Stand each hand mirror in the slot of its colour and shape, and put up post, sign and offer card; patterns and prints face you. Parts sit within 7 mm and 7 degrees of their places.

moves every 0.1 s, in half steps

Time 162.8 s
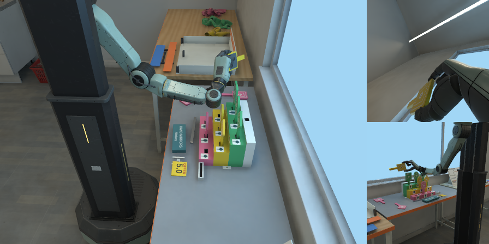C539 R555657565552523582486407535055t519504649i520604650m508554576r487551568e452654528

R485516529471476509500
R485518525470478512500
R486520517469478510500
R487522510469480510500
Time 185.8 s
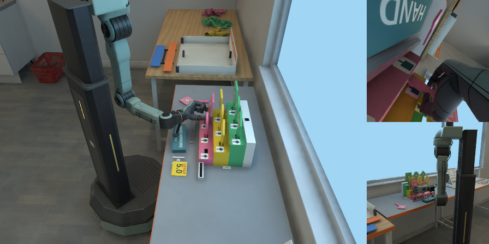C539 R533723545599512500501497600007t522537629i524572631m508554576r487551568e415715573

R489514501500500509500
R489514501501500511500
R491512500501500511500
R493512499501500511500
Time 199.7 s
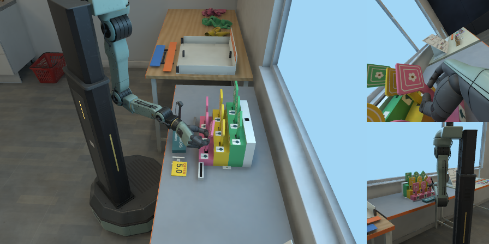C539 R529718487596529495496497400008t523537629i524573631m508555575r487552567e410714577

R500510500
R501512502
R500516500
R500514500
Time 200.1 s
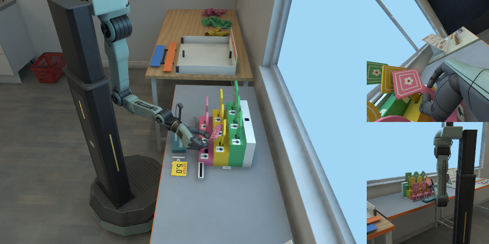C539 R529721488596529495496497400008t523537629i524572631m508555575r487552567e410714577

R500508500
hold
Rt500506498i501494497m500500501
Rt500507497i501493496
R500500500t500509496i502491495
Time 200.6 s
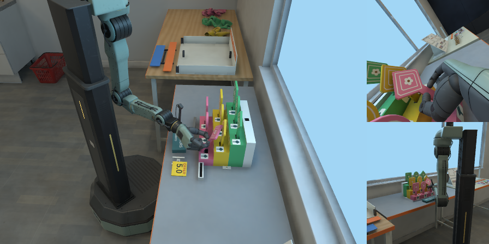C539 R529722488596528495496497400008t524537629i524572631m508555576r487552567e410714577

R500494500t500510496i502490495
R500486500t500511495i502489494
R500478500
R500482500
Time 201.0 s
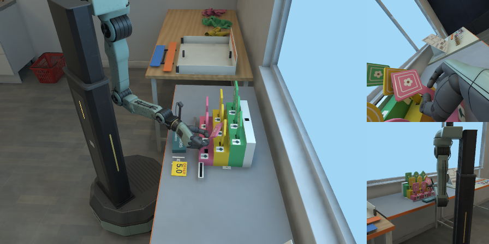C539 R529718488596529495495497400008t523537629i524572630m508555576r487552567e410714577

R500490500i502489495
hold
R500500500499500498500
hold
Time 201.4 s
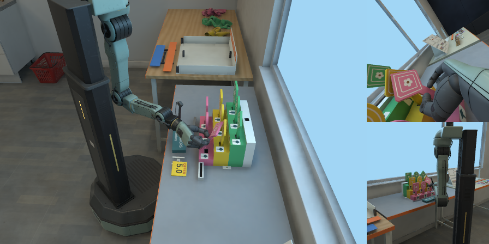C539 R529718488596528495495497400008t523537629i524572631m508555576r487552568e410714577

hold
R500498500502498490500
R500498500505494482500
R498498501506494480500
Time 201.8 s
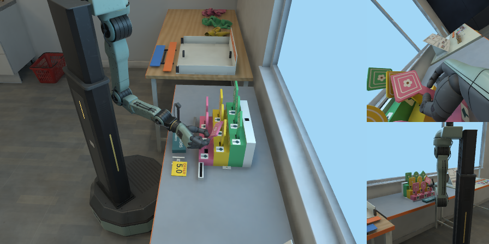C539 R529717488598520498498500400007t523537629i524572631m508555576r487552567e410714578

R497498499505496482500
R497500499504496485500
R500500500504496485500
R500498500503498488500
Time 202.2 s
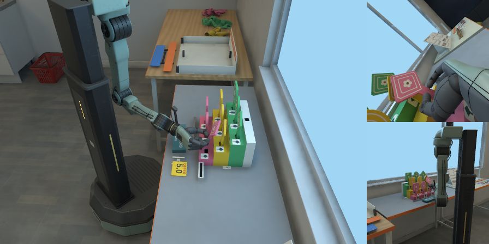C539 R529717488600508501501503400007t523537629i524572631m508555576r487552567e410714578

R500498500503498488500
R498498501503496488500
R498498501504496489500
R500500500504496489500
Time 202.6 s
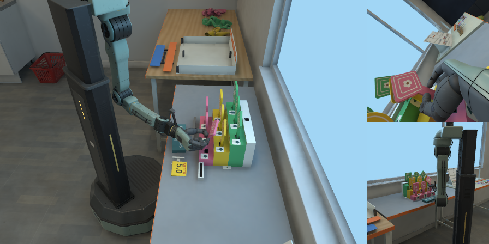C539 R529716488600499504504505400007t523537629i524572631m508555576r487552567e410714578

R500500500503496488500
R499498498502498490500
R499498498502500495500
R500498500501500497500
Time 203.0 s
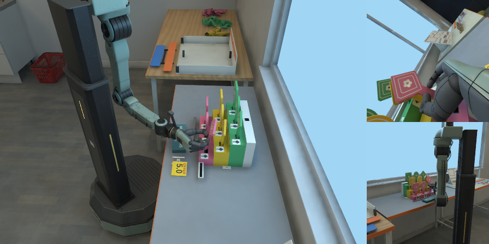C539 R529716488600493505505506400007t523537629i524572631m508555576r487552568e411714577

hold
hold
R501504502500500496500
R501506502499500494500
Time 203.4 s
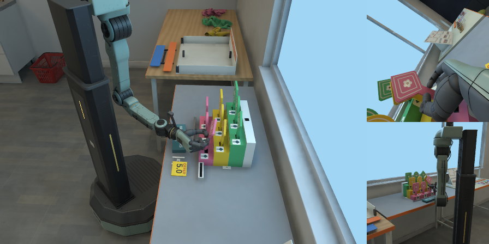C539 R529716488599491505506506400007t523537629i524572631m508555576r487552567e411714577

R500506500498500492500
R501504502500500491500
R499506503500500491500
R498504501500500491500
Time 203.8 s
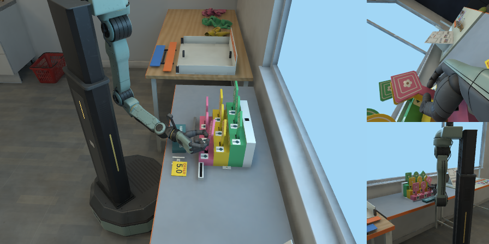C539 R529717488599485505506506400007t523537629i524572631m508555576r487552567e412715577

R499506498
R499506498
R500508500
R500510500
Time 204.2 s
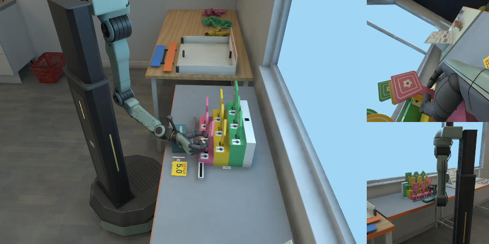C539 R529719488598483505506506400007t523537629i524572631m508555576r487552567e412715576

R500514500
R500518500500502500500
R500512500
hold
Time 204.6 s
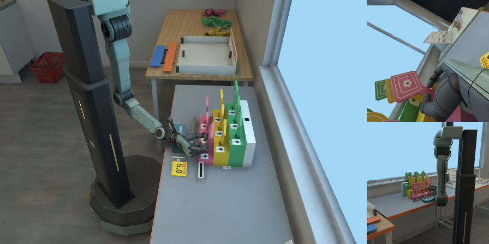C539 R528721488598483504505506400007t523537629i524572631m508555576r487552567e413715576

R500500500
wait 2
R501502502500498504500
R498506501501498511500
R496506502501500513500
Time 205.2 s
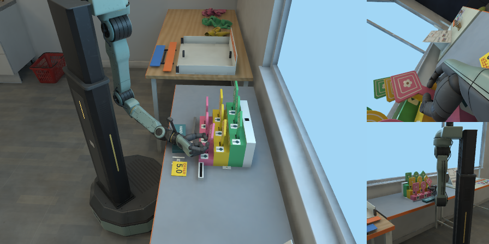C539 R528722488599487505506506400007t522537629i524572631m508555576r487552567e412715576

R496506502501500513500
R496506500501500513500
R496506500501500511500
R496504500501500511500
